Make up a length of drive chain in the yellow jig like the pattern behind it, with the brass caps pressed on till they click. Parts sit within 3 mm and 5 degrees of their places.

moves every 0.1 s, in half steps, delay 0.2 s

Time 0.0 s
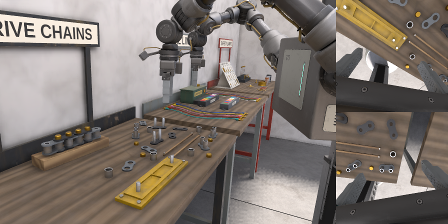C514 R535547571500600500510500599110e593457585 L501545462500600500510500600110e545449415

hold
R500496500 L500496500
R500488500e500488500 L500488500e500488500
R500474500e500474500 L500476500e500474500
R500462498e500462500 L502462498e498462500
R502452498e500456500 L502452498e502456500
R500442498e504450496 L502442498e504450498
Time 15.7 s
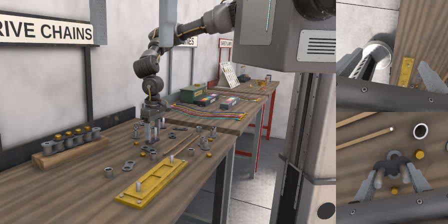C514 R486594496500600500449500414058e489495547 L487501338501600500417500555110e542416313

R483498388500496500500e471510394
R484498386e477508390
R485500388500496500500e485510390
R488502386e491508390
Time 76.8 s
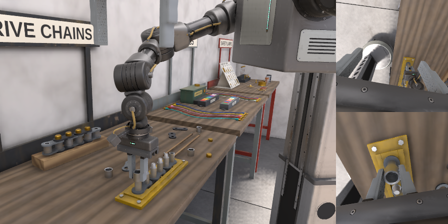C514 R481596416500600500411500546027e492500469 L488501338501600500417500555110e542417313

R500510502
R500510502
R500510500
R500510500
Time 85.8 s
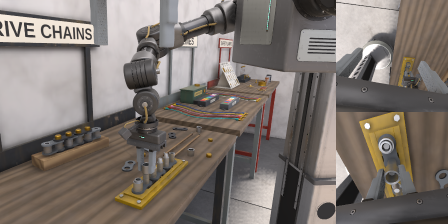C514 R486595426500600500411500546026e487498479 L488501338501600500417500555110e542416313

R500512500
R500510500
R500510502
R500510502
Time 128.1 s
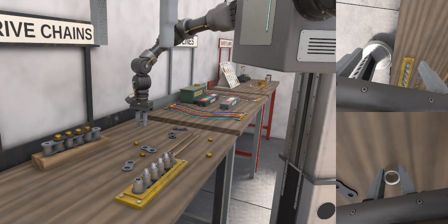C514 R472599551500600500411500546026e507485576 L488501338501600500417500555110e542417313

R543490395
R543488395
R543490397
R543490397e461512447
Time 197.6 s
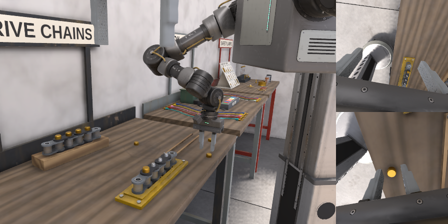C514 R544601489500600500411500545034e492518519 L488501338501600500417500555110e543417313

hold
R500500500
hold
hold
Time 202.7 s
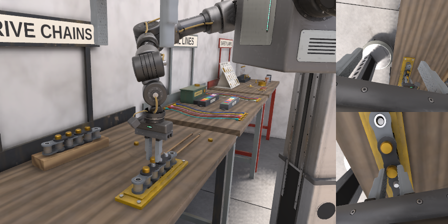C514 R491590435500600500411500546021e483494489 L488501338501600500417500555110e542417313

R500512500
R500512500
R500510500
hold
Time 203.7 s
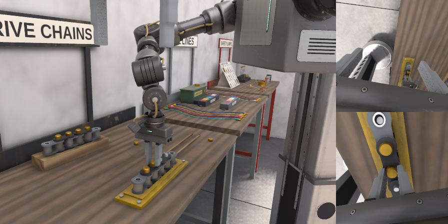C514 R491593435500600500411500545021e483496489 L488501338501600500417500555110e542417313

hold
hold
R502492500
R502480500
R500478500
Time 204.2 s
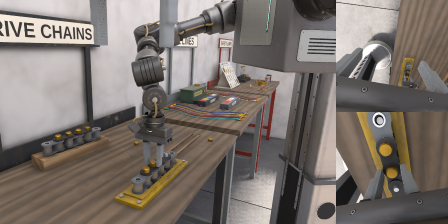C514 R491592435500600500411500545032e483496489 L488501338501600500417500555110e542417313

hold
R500496502
hold
hold
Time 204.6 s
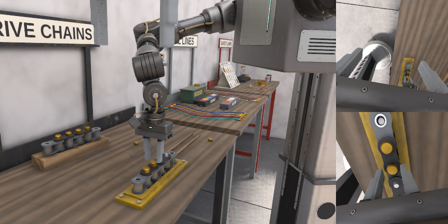C514 R491590435500600500411500545032e483494489 L488501338501600500417500555110e542417313

R500500500500500500479
hold
hold
hold
R500502500
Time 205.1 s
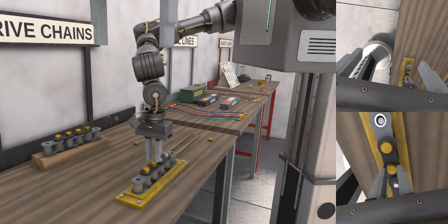C514 R491590435500600500411500545011e483494489 L488501338501600500417500555110e542417313

R500510502
R502518502
R502522502
R500522502
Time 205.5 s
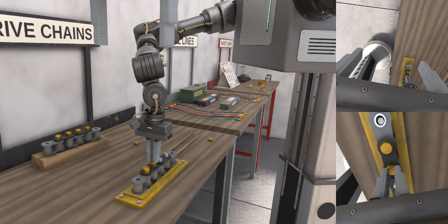C514 R491591435500600500411500545011e483495489 L488501338501600500417500555110e542417313

R500524502
hold
hold
R500508502
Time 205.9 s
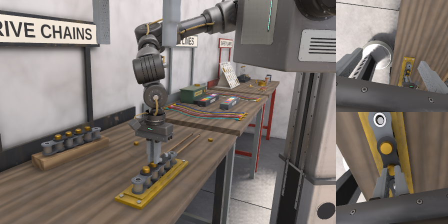C514 R491591435499600500411499545011e483496489 L489501338500600500417500555110e542417313

R500494506
R496482520
R490472536500500500523
R483482562e485480558
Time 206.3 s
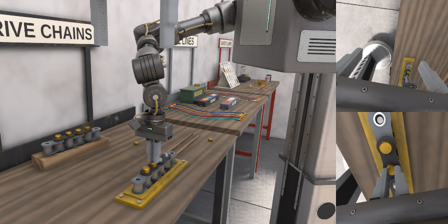C514 R491590437500600500411500545011e483495491 L487501338501600500417500555110e543417313

R479498584e487486580
R473512600e491494596
R469518606e497498602
R469522606e503500602
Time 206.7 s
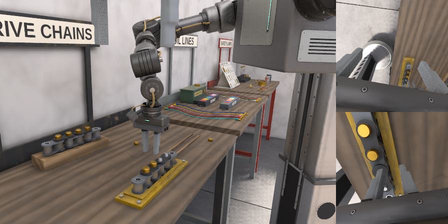C514 R487588452500600500411500545034e480492505 L488501338500600500417500555110e543417313

R469522608e509500600
R471522606e515502598
R471522608e519500596
R471522608e521496590
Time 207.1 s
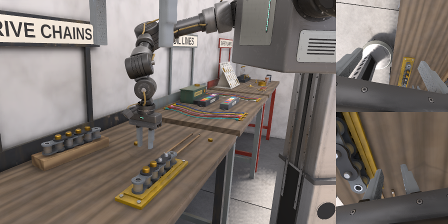C514 R480593473500600500411500545034e481492525 L488501338501600500417500555110e543417313

R469522608e523494584
R469520606e527494580
R471520604e529496574
R473520596e527496562
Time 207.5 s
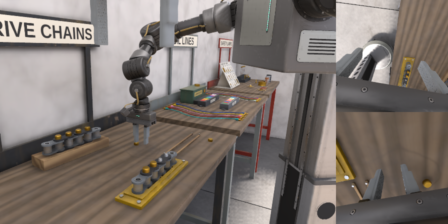C514 R474597494500600500411500545034e486492542 L488501338501600500417500555110e543417313

R477518584e523496550
R481514570e519498538
R483512556e518498532
R487508540e512498520
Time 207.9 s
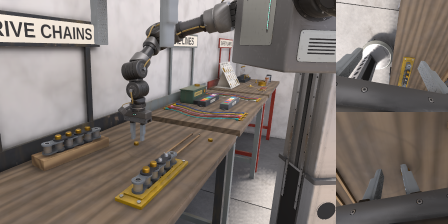C514 R470601512500600500411500545034e491491553 L488501338501600500417500555110e543417313

R494506526e506496512
R496502512e502498504
hold
hold
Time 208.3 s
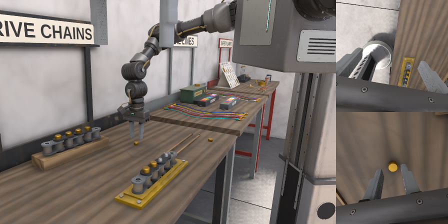C514 R468602518500600500411500545034e492491556 L488501338501600500417500555110e543417313

R502500500
hold
R500508500
R500524500500502500500
R500534500
R500532500
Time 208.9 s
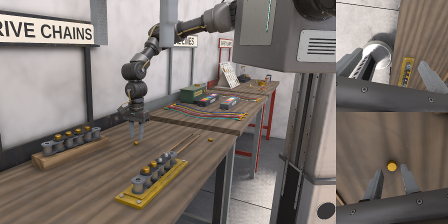C514 R468603518500600500411500545034e493492555 L488501338501600500417500555110e542417313

R500522500
hold
hold
hold
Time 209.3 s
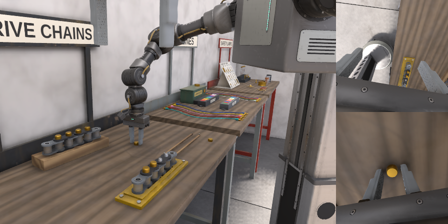C514 R468609518500600500411500546034e493496554 L488501338501600500417500555110e543417313

R500500500500500500465
hold
hold
hold
hold
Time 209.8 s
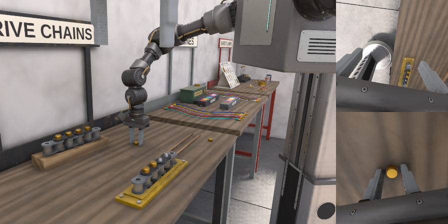C514 R468609518500600500411500546024e493496553 L488501338501600500417500555110e543417313

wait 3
R500484500
R502468498
R506456484
R514458464
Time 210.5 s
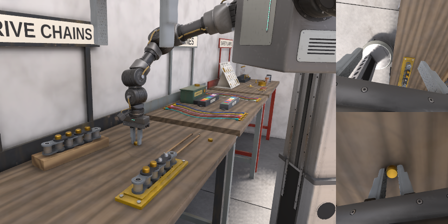C514 R468607518500600500411500546021e493494555 L488501338501600500417500555110e542417313

R527464434e482484476
R535472410e475492456
R541476397e471500442
R541478395e471504434
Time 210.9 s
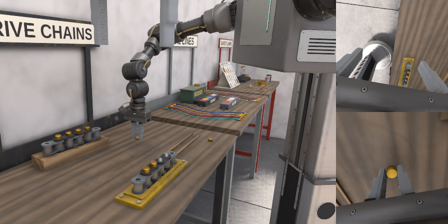C514 R471599509500600500411500546021e490490551 L488501338501600500417500555110e542416313

R541476393e471504426
R541476393e473506420
R543476393e475506414
R543478395e479506410
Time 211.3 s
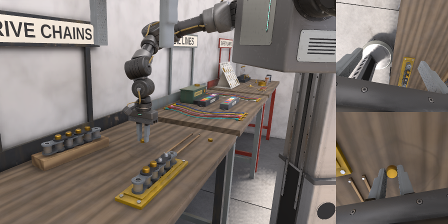C514 R480595488500600500411500546021e484491536 L488501338501600500417500555110e542417313

R541476393e481500402
R541478395e487502398
R539480401e491498404
R537484410
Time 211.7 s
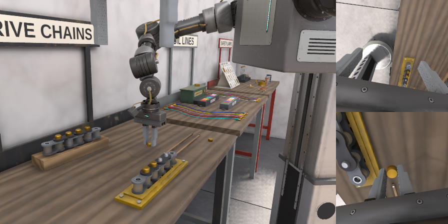C514 R488590467500600500411500546021e480492517 L488501338501600500417500555110e542417313

R531492426
R525500442
R515510462
R508514478
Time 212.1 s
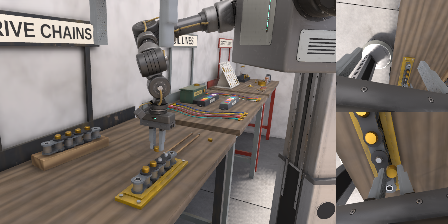C514 R495588450500600501411500546021e481493501 L488501338501600500417500555110e542417313

hold
R502504498498498500500
hold
hold
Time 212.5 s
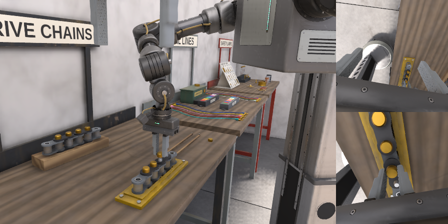C514 R496590445500600500411500546021e481495498 L488501338501600500417500555110e542417313

hold
R500502502
R500506502502502500500
R500510502
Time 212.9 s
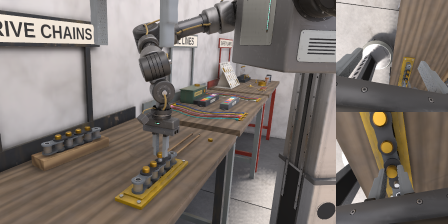C514 R497590445500600500411500545021e481495498 L488501338501600500417500555110e543417313

R500510500
R500510500
R500510500
R500510500
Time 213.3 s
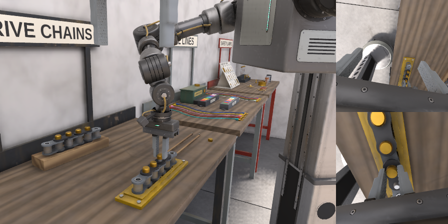C514 R496592445500600501411500546021e482497498 L488501338501600500417500555110e543417313

hold
hold
hold
R500500500500500500511
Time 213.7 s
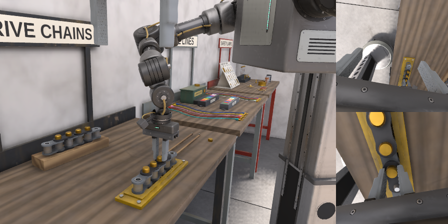C514 R496593445500600501411500546021e482497498 L488501338501600500417500555110e543417313

hold
hold
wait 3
R502492502
R502480502
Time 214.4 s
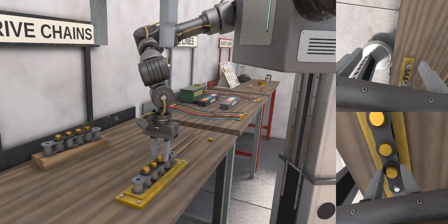C514 R496593445500600501411500546032e482497498 L488501338501600500417500555110e542417313

R500476500
hold
hold
hold
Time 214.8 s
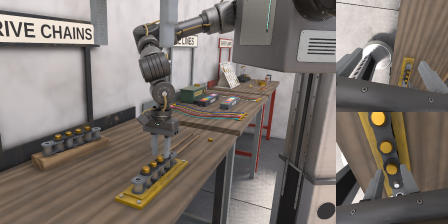C514 R496590445500600501411500546032e482495498 L488501338501600500417500555110e542417313

R500498500500500500479
hold
hold
hold
R500502502
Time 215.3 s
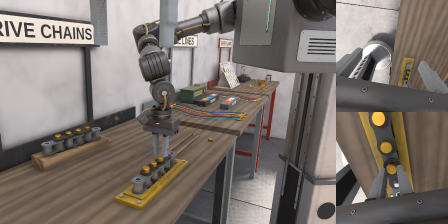C514 R496589445500600501411500546011e481495498 L488501338501600500417500555110e542417313

R500510502
R500518502
R500522500498498500500
R500524500
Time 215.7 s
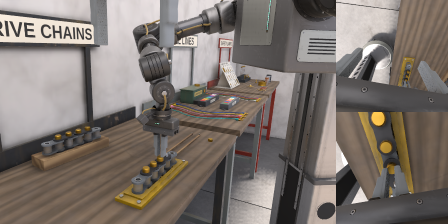C514 R496591446500600501411500546011e482496498 L488501338501600500417500555110e542417313

R500524500
hold
hold
hold
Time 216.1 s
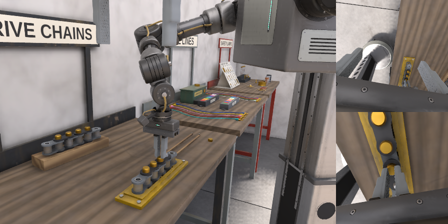C514 R496591446499600500411500545012e482497498 L489501338500600500417500555110e542417313

hold
R500508500
R502494504e496488502
R508482516
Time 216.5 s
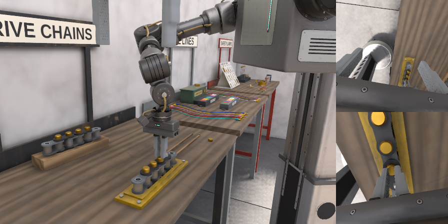C514 R496591446500600500411500545012e482497498 L488501338500600500417500555110e542417313

R518472532500502500523
R533482558
R543498577500500500500
R547512593
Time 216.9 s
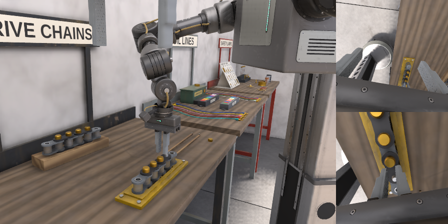C514 R500587451500600500411500546029e481494503 L488501338501600500417500555110e543417313

R549516597
R551518599
R553518599e517518582
R555518599e521518584
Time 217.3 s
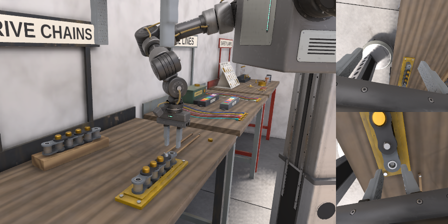C514 R509590470500600500411500546034e482498519 L488501338501600500417500555110e543417313

R555516599
R555518601
R553516601
R551516599
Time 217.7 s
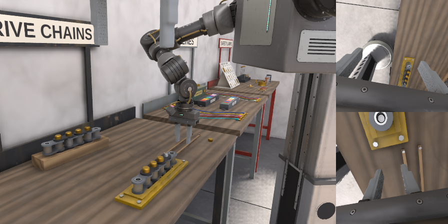C514 R520594490500600500411500546034e488502538 L488501338501600500417500555110e543417313

R551516599
R553518597
R555518599
R553516599e614482630
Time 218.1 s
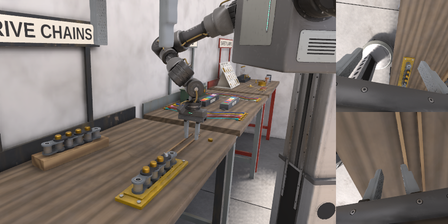C514 R531597510500600500411500546034e502505561 L488501338501600500417500555110e543417313

R555516595
R559514577
R565512559
R559510541
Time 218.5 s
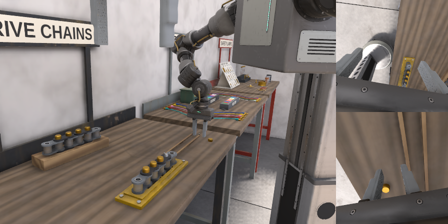C514 R542600528500600500411500546034e525501585 L488501338501600500417500555110e543417313

R550508529
R536504518
R524502512
R512502506
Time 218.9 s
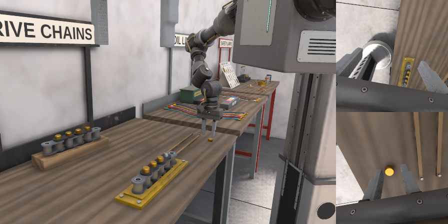C514 R552602535500600500411500546034e539498593 L488501338501600500417500555110e543417313

hold
hold
hold
R500516498
